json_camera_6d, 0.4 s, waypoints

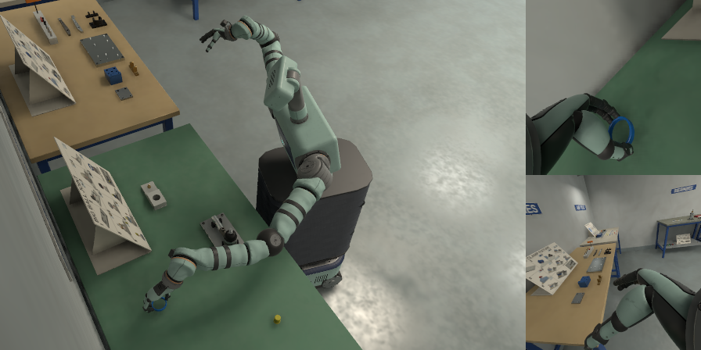R -239 -539 1933, -76 61 20, -32 -63 71, 81, tips 13 -10 103, 18 89 104, 3 90 105. L -331 405 1477, -8 67 74, 81 -40 44, 41, tips 13 -9 104, 21 -62 105, 5 -64 105. Base. Camera 2235, 8 -67 -74
{"right": {"position": [-0.239, -0.539, 1.933], "rotation": [-0.563, -0.475, -0.676, -0.317, -0.631, 0.708], "gripper": 0.081, "thumb": [0.013, -0.010, 0.103], "index": [0.018, 0.089, 0.104], "middle": [0.003, 0.090, 0.105]}, "left": {"position": [-0.331, 0.405, 1.477], "rotation": [-0.587, -0.632, 0.506, 0.806, -0.396, 0.440], "gripper": 0.041, "thumb": [0.013, -0.009, 0.104], "index": [0.021, -0.062, 0.105], "middle": [0.005, -0.064, 0.105]}, "base": [0.000, 0.000, 0.000]}

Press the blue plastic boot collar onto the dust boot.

{"right": {"position": [-0.238, -0.540, 1.933], "rotation": [-0.563, -0.475, -0.677, -0.317, -0.632, 0.707], "gripper": 0.081, "thumb": [0.013, -0.010, 0.103], "index": [0.018, 0.089, 0.104], "middle": [0.003, 0.090, 0.105]}, "left": {"position": [-0.239, 0.300, 1.487], "rotation": [-0.706, -0.617, 0.348, 0.694, -0.504, 0.514], "gripper": 0.026, "thumb": [0.013, -0.018, 0.103], "index": [0.020, -0.058, 0.104], "middle": [0.005, -0.061, 0.104]}, "base": [0.000, 0.000, 0.000]}
